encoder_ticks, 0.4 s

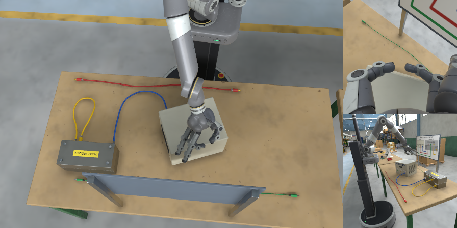R joints 29 32 40 114 -3 10 46, 680 126 1134, 48 34 -81, 65 -75 7, 22, tips 0 -24 158, 30 125 157, 0 22 160, -30 124 157. Torso joints 918. Base. Camera 1115 97 2408, -39 -11 -91, -19 98 -3
2381,2412,2501,3348,2008,2167,2575,22,0,-24,158,30,125,157,0,22,160,-30,124,157,918,0,0,2048

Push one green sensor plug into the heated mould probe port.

2328,2442,2559,3313,1953,2197,2605,23,0,-24,158,30,124,157,0,22,160,-30,124,157,918,0,0,2048
